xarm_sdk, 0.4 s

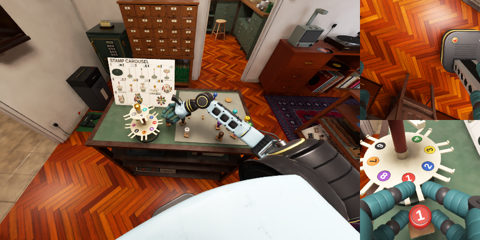R 514 -142 133, 43 69 -58, 85 -53 0, 5, tips 19 -12 129, 19 9 127, -19 18 131, -19 -18 131. L 292 450 398, 0 0 -100, 0 -100 0, 112, tips 19 66 131, 19 -66 131, -19 -66 131, -19 66 131. Base. Head -26 52. Camera 119 -32 622, 55 -27 -79, -44 -90 0
right.set_servo_cartesian([513.5, -141.9, 133.2, -179.9, -54.8, 58.1])
right.set_gripper_position(37)
right.move_thumb(18.5, -11.9, 128.8)
right.move_index(18.6, 9.2, 127.4)
right.move_middle(-18.6, 18.4, 130.7)
right.move_ring(-18.6, -18.3, 130.7)
left.set_servo_cartesian([292.0, 449.9, 398.4, -179.8, 0.2, -0.1])
left.set_gripper_position(850)
left.move_thumb(18.6, 66.1, 131.0)
left.move_index(18.6, -66.1, 131.0)
left.move_middle(-18.6, -66.1, 131.0)
left.move_ring(-18.6, 66.1, 131.0)
base.move(0.0, 0.0, 0.0)
head.move(-25.9, 52.5)

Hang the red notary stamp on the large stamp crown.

right.set_servo_cartesian([514.7, -134.8, 128.4, -180.5, -54.7, 58.5])
right.set_gripper_position(35)
right.move_thumb(18.5, -12.1, 128.8)
right.move_index(18.6, 8.9, 127.3)
right.move_middle(-18.6, 8.2, 127.2)
right.move_ring(-18.6, -8.0, 127.3)
left.set_servo_cartesian([292.0, 449.8, 398.4, -179.9, 0.3, -0.1])
head.move(-25.8, 52.5)
